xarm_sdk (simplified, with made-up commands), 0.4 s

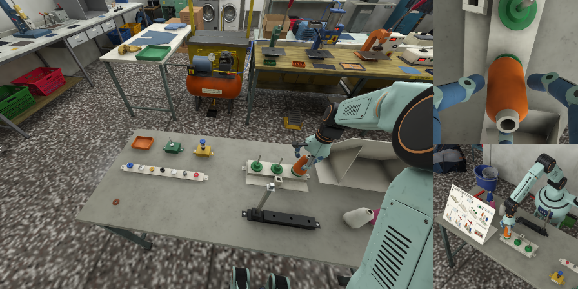R 498 -95 918, 2 0 -100, 94 -33 2, 55, tips 0 -36 146, 31 18 147, -31 18 146. Base. Camera 51 222 1483, 65 10 -76, 15 -99 0
arm.set_servo_cartesian([498.3, -95.1, 917.8, 179.1, -0.5, 70.6])
arm.set_gripper_position(331)
arm.move_thumb(0.0, -35.6, 146.2)
arm.move_index(31.4, 18.0, 146.6)
arm.move_middle(-30.6, 17.5, 146.4)
base.move(0.0, 0.0, 0.0)

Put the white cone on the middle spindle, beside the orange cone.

arm.set_servo_cartesian([498.3, -95.1, 934.9, 179.1, -0.5, 70.6])
arm.set_gripper_position(371)
arm.move_thumb(0.0, -39.2, 146.2)
arm.move_index(33.6, 19.2, 146.6)
arm.move_middle(-34.0, 19.8, 146.4)
base.move(0.0, -0.2, 0.0)
